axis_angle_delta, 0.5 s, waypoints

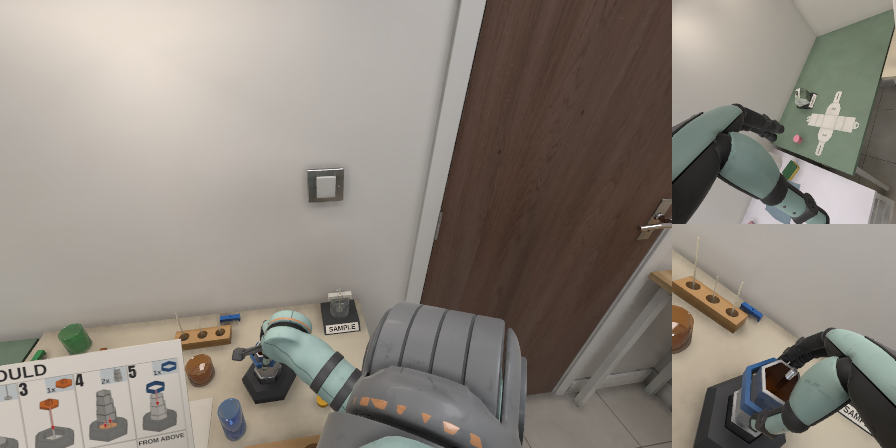R 341 -436 107, 22 13 -97, 53 -85 0, 53, tips 13 6 105, 20 72 106, 6 72 105. L 307 469 558, 0 0 -100, -100 0 0, 81, tips 13 10 103, 18 -89 104, 3 -90 105. Base. Head -67 33. Camera 31 -81 747, 32 -77 -56, -92 -39 1

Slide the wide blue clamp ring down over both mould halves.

right position: 0.0 0.0 -3.4; gripper: 3.9; thumb: 0.1 1.6 -0.1; index: -0.1 -0.8 0.0; middle: 0.0 -0.8 -0.1
left position: 0.0 0.0 0.0
base: 0.0 0.0 0.0
head: 0.1 0.0
